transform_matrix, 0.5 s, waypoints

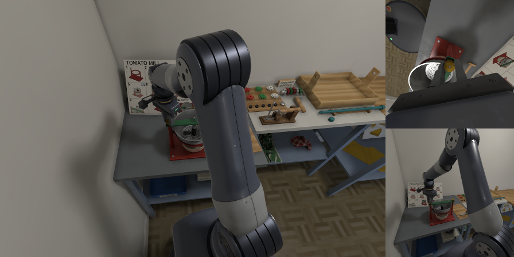R 528 129 208, 0 -1 -100, 81 59 0, 25. Base. Head -12 51. Camera 16 138 777, 62 -13 -78, -21 -98 0
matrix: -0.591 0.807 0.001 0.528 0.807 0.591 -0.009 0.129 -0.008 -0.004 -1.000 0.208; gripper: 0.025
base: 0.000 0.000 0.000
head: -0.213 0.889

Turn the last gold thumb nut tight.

matrix: -0.263 0.965 -0.001 0.528 0.965 0.263 -0.008 0.130 -0.007 -0.003 -1.000 0.209; gripper: 0.000
head: -0.211 0.889
